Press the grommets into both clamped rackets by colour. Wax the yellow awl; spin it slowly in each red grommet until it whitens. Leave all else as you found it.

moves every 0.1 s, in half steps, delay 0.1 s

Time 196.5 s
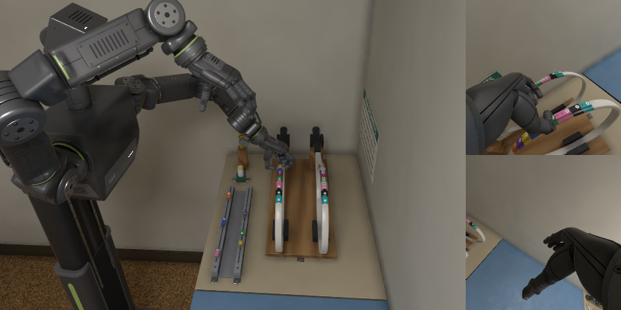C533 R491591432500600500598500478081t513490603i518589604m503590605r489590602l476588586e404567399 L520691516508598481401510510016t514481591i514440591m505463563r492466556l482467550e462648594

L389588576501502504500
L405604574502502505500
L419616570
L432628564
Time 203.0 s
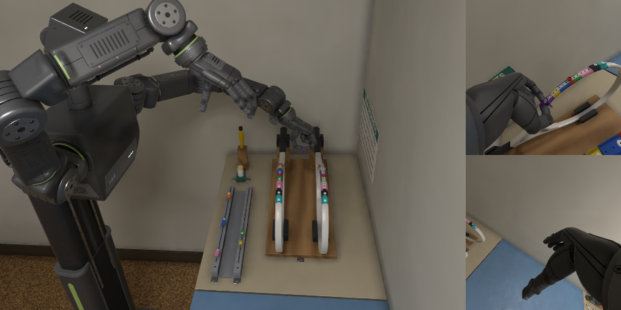C533 R491591432500600500598500478081t513490603i518589604m503590605r489590602l476588586e404567399 L545690538502598482401505513003t515473590i516452591m505462553r491464547l482465543e461644596

L574556489
L541546494
L518530498
hold
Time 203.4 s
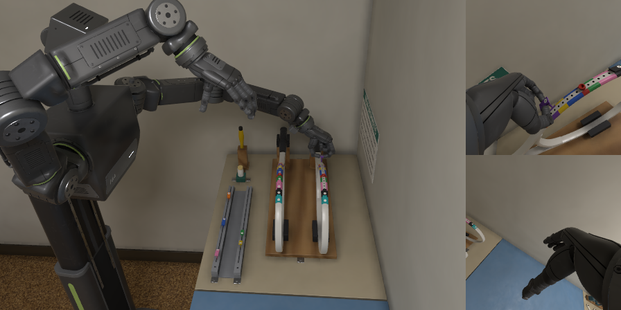C533 R491591432500600500598500478081t513490603i518589604m503590605r489590602l476588586e404567399 L560698536503598482401505513003t515473590i516452591m505462553r491464547l482465543e470649585

hold
hold
hold
hold
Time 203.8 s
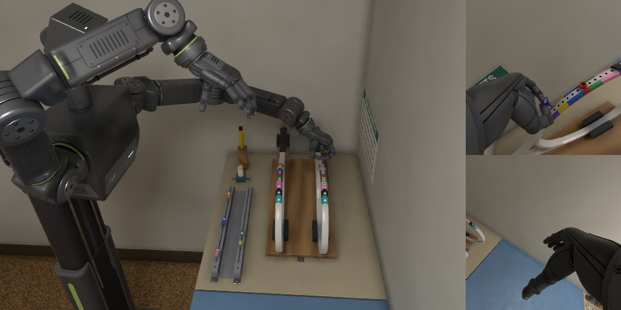C533 R491591432500600500598500478081t513490603i518589604m503590605r489590602l476588586e404567399 L561700536503598482401506512003t515473590i516452591m505462553r491464547l482465543e470650584

hold
Lt501494497r500499500
L496502501498496495500
L496506501496494492500t501493497i500506498e496502505
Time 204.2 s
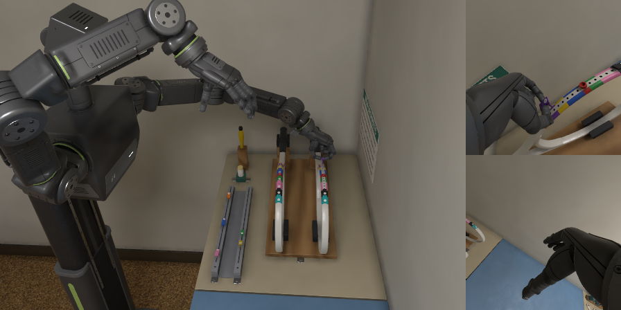C533 R491591432500600500598500478081t513490603i518589604m503590605r489590602l476588586e404567399 L561700536504598482401506512002t515472590i516452591m505462553r491464547l482465543e470650584

L496510501496494492500
L496512499
L496512499
L496514499
